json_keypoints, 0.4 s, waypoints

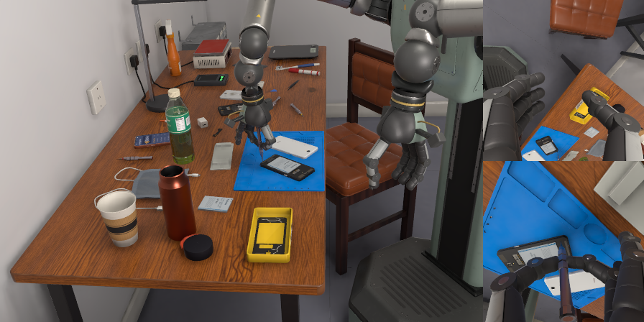R 508 -218 66, -9 -2 -100, 21 -98 0, 5, tips 0 -13 129, 23 81 144, 0 10 131, -23 81 144. L 472 291 216, 18 1 -98, 98 -2 18, 52, tips 0 36 145, 23 -34 146, 0 -34 146, -23 -34 146. Base. Camera 1056 971 770, -33 -80 -49, -90 42 -8
{"right": {"points": [519.4, -215.8, 185.0, 505.6, -206.2, 65.5, 510.7, -230.7, 65.6], "thumb": [0.0, -13.0, 129.0], "index": [23.0, 81.0, 144.3], "middle": [0.0, 9.7, 130.7], "ring": [-23.0, 81.0, 144.3]}, "left": {"points": [450.4, 290.4, 334.1, 508.0, 290.5, 222.7, 436.7, 291.6, 209.5], "thumb": [0.0, 35.9, 145.2], "index": [23.0, -34.2, 146.4], "middle": [0.0, -34.3, 146.5], "ring": [-23.0, -34.5, 146.2]}, "base": [0.0, 0.0, 0.000]}

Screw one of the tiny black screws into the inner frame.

{"right": {"points": [518.2, -208.6, 185.9, 503.1, -211.6, 66.5, 518.6, -224.2, 66.5], "thumb": [0.0, 8.0, 112.0], "index": [23.0, 81.5, 143.9], "middle": [0.0, -23.2, 99.6], "ring": [-23.0, 81.5, 143.9]}, "left": {"points": [450.3, 291.0, 334.1, 507.7, 291.0, 222.7, 436.6, 292.1, 209.5], "thumb": [0.0, 36.0, 145.1], "index": [23.0, -34.3, 146.3], "middle": [0.0, -34.0, 146.6], "ring": [-23.0, -34.3, 146.7]}, "base": [0.1, 0.0, 0.000]}
